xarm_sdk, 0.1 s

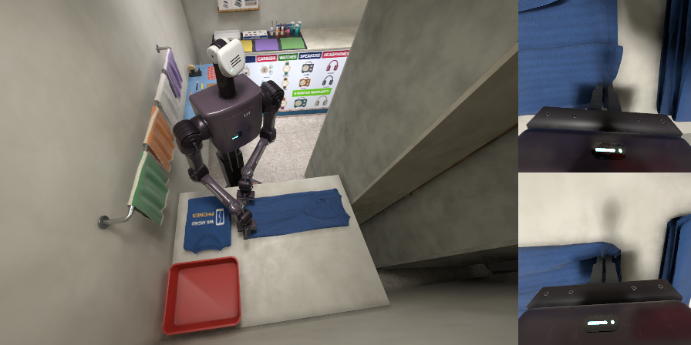R 417 -200 17, 14 -7 -99, -49 -87 0, 3. L 250 -100 18, 13 -12 -98, -66 -75 1, 7. Base. Camera 705 -298 1212, -43 29 -85, 59 81 -2
right.set_servo_cartesian([416.9, -199.5, 17.4, -180.0, -8.9, -29.1])
right.set_gripper_position(26)
left.set_servo_cartesian([250.4, -100.3, 18.4, 179.5, -10.2, -41.4])
left.set_gripper_position(57)
base.move(0.0, 0.0, 0.0)

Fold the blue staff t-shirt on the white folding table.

right.set_servo_cartesian([415.5, -202.2, 19.7, -180.0, -8.8, -29.1])
right.set_gripper_position(189)
left.set_servo_cartesian([249.9, -98.5, 14.0, 179.8, -9.9, -41.5])
left.set_gripper_position(53)
base.move(0.2, 0.1, 0.0)
